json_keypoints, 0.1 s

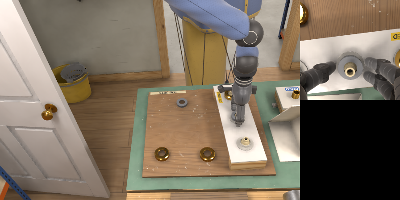R 719 -370 977, -1 0 -100, -84 55 1, 55, tips 0 -39 177, 15 38 178, -15 38 178. Base. Camera 1328 -889 1880, -68 19 -71, 39 91 -13
{"arm": {"points": [720.1, -369.1, 1097.3, 750.2, -390.2, 977.0, 687.6, -349.1, 977.5], "thumb": [0.0, -39.5, 176.9], "index": [15.2, 37.6, 177.9], "middle": [-15.2, 38.3, 178.4]}, "base": [0.0, 0.0, 0.000]}

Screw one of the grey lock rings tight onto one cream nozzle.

{"arm": {"points": [720.6, -368.6, 1097.5, 756.9, -374.5, 977.1, 682.0, -362.6, 977.9], "thumb": [0.0, -40.1, 176.9], "index": [15.2, 37.8, 177.9], "middle": [-15.2, 38.9, 178.4]}}
